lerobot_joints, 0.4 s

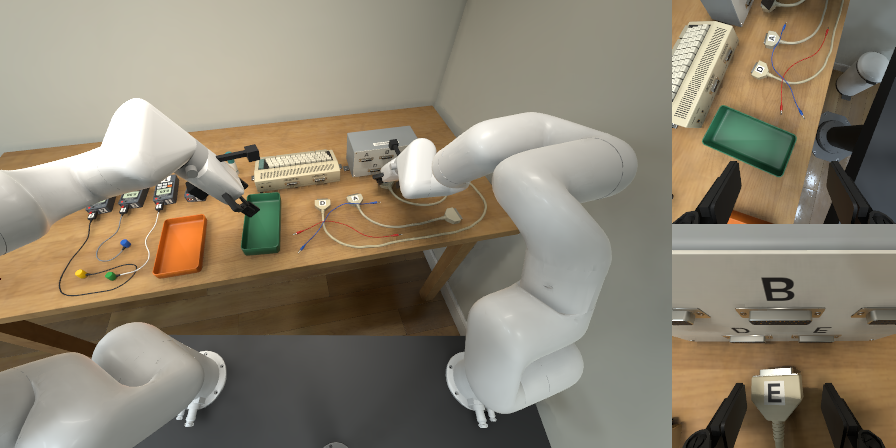R joints 19 28 -5 120 7 0 -3, 671 -191 43, 52 10 -85, 19 -98 0, 73. L joints 29 -36 -20 147 11 52 -56, 409 219 231, 19 -39 -90, -88 -47 2, 82. Camera -28 0 718, 59 0 -80, 0 -100 0
{"right_j1.pos": 18.6, "right_j2.pos": 28.1, "right_j3.pos": -4.8, "right_j4.pos": 119.9, "right_j5.pos": 7.0, "right_j6.pos": -0.1, "right_j7.pos": -3.0, "right_grip.pos": 82, "left_j1.pos": 29.3, "left_j2.pos": -35.9, "left_j3.pos": -19.7, "left_j4.pos": 146.7, "left_j5.pos": 11.2, "left_j6.pos": 52.0, "left_j7.pos": -55.6, "left_grip.pos": 92}

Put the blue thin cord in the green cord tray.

{"right_j1.pos": 14.2, "right_j2.pos": 13.2, "right_j3.pos": -3.9, "right_j4.pos": 128.2, "right_j5.pos": 7.6, "right_j6.pos": 6.7, "right_j7.pos": -7.5, "right_grip.pos": 100, "left_j1.pos": 33.6, "left_j2.pos": -22.2, "left_j3.pos": -14.2, "left_j4.pos": 146.6, "left_j5.pos": 16.2, "left_j6.pos": 35.1, "left_j7.pos": -47.9, "left_grip.pos": 45}
